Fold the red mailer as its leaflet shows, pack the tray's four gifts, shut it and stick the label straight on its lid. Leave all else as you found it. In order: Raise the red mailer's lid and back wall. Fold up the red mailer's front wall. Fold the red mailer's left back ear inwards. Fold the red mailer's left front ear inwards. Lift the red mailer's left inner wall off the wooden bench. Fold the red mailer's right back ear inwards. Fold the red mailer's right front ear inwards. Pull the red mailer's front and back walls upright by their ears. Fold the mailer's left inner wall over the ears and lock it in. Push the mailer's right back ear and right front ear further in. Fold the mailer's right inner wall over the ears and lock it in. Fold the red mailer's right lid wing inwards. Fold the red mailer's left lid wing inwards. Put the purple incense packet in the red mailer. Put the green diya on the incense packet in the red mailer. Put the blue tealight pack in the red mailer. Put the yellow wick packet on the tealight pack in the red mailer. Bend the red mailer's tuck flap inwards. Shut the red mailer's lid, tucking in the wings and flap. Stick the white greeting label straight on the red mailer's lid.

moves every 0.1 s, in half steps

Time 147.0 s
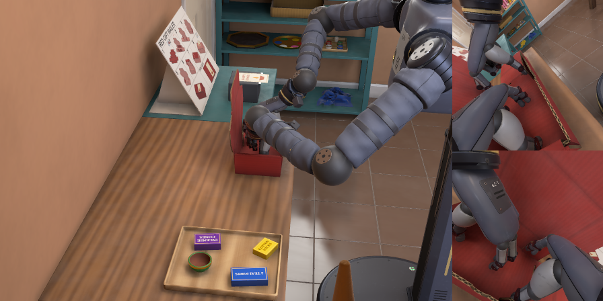C531 R531729660493600501401493508082t515499626i523598627m506596626r490541560l479540554e581659733 L529736636499600501488501401066t515492624i524410625m506412625r490460566l479461559e563684544

Rt501500500i500501499 Lt499504500
Rr499501499 Lt499504500m500495501
Rt500498500i500501500m501502500r499501500 Lt499505500
R497494503 Lm500494501
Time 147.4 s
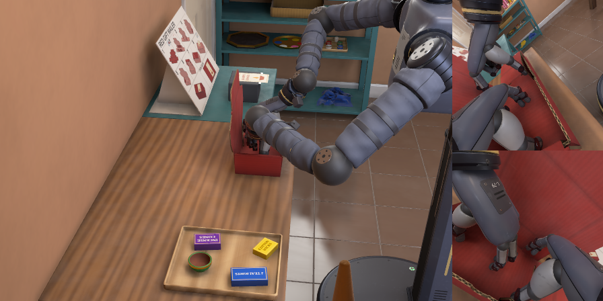C531 R531728660493600501401493508083t515500626i523599626m506596626r490541560l479540554e581659733 L529736636499600501488501401067t515493624i524410625m506412625r490460566l479461559e563684544

R498462512500498500500t500496499m501503499r500500501l500500501 Lt499506500
R500436523500492500500i500500499r500500502l500499502e511450534
R503446538500474497500t501500500i500499500m500501500l500499501e533442555 Lt499507500m500494501
R504468549500458497500t500501500r500500499e555448565
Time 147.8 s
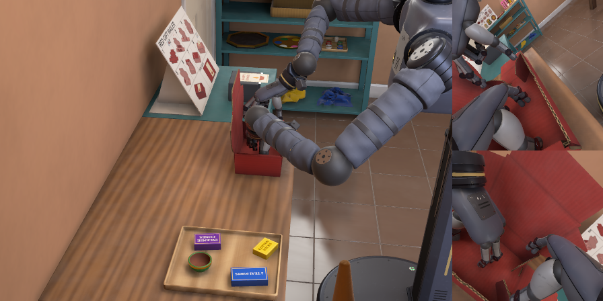C531 R531717667493600500400493495086t515498625i524598626m507599625r490541562l478540556e584651740 L529736636499600501488501401068t515493624i524410625m506411625r490460566l479461559e563684544

R505476555500452500500t500496499i500502499m500502500r500498503l501499503e567448567 Lt499508500
R505480555500450500500 Lm500494500
R507488549498452499500r500500504 Lt499508500
R510496542498452499500r500500502
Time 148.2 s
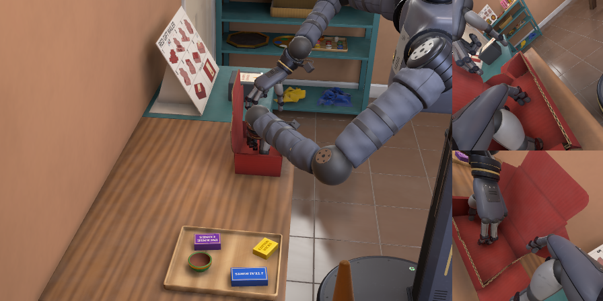C531 R534714678494600497409493459091t515494624i524600625m507600625r490540565l479539559e598640752 L530736637499600501488501401071t515495625i524410625m506407625r490460566l479461559e563684544

R512504536497450500500r500501501 Lm500498500
R512508530496452502500 Lt500498500i500503500m500501500r500500499
R508508522499464502500e502452501 Lt501489500i500506501m500506500r500500497l500499498e508508496
R506508515499474502500l500500501e491456495 Lt501481498i499510500m500511499l501500497e502500494
